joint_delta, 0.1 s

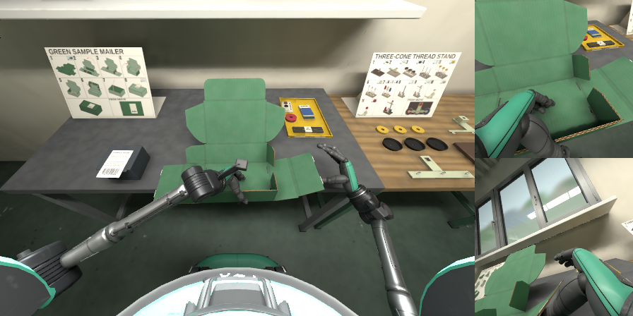R joints -11 13 21 92 131 -59 -60, 434 -268 864, 46 87 -17, 72 -25 64, 96, tips 14 -12 122, 21 106 124, 4 107 125, -13 107 121, -28 105 102. L joints 21 34 -52 126 18 -71 83, 363 -19 815, -14 -53 -84, -97 -10 22, 85, tips 15 1 124, 21 -96 127, 4 -101 125, -9 -90 120, -28 -97 106. Torso joints 259. Base. Head 0 47. Camera 123 0 1304, 60 0 -80, 0 -100 0

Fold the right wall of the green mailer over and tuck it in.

R515536462500483557614500t501500500i500500500m500500500r500500500l500500500 L499498500485519508495499t500499500i500496498m500500500r497495501l500501500 B500500500 E500500
